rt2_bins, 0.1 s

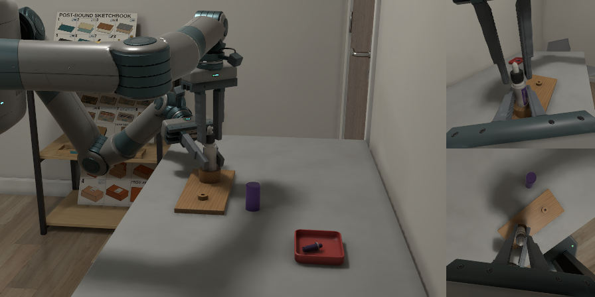R 598 6 905, 0 0 -100, -79 -61 0, 35. L 605 -6 844, 49 -80 -34, -86 -52 0, 30. Base. Camera 678 -1363 1312, -3 95 -31, 100 4 0

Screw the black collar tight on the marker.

0 129 128 129 128 128 170 186 128 128 128 128 128 128 255 128 128 128
